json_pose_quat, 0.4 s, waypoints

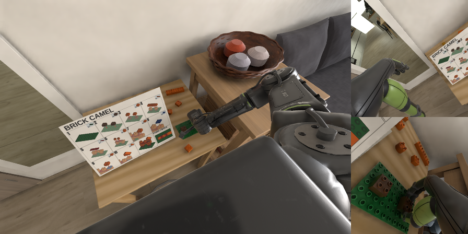R 392 -308 727, 1 -34 -94, 100 -1 2, 26, tips 13 22 124, 22 63 125, 6 64 125, -10 43 56, -22 42 51. L 263 334 1215, 0 0 -100, -100 0 0, 96, tips 15 12 123, 21 -106 124, 4 -106 125, -13 -107 122, -28 -104 102. Base. Head -26 58. Camera 79 -28 1426, 48 -23 -84, -44 -90 0
{"right": {"position": [0.392, -0.308, 0.727], "rotation": [0.128, 0.699, 0.693, -0.116], "gripper": 0.026, "thumb": [0.013, 0.022, 0.124], "index": [0.022, 0.063, 0.125], "middle": [0.006, 0.064, 0.125], "ring": [-0.010, 0.043, 0.056], "little": [-0.022, 0.042, 0.051]}, "left": {"position": [0.263, 0.334, 1.215], "rotation": [0.000, 0.707, -0.707, 0.002], "gripper": 0.096, "thumb": [0.015, 0.012, 0.123], "index": [0.021, -0.106, 0.124], "middle": [0.004, -0.106, 0.125], "ring": [-0.013, -0.107, 0.122], "little": [-0.028, -0.104, 0.102]}, "base": [0.000, 0.000, 0.000], "head": [-0.452, 1.009]}

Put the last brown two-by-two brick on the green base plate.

{"right": {"position": [0.389, -0.309, 0.718], "rotation": [0.119, 0.698, 0.697, -0.114], "gripper": 0.011, "thumb": [0.016, 0.043, 0.119], "index": [0.022, 0.055, 0.122], "middle": [0.005, 0.057, 0.122], "ring": [-0.010, 0.042, 0.057], "little": [-0.021, 0.041, 0.051]}, "left": {"position": [0.264, 0.334, 1.215], "rotation": [0.000, 0.707, -0.707, 0.000]}}
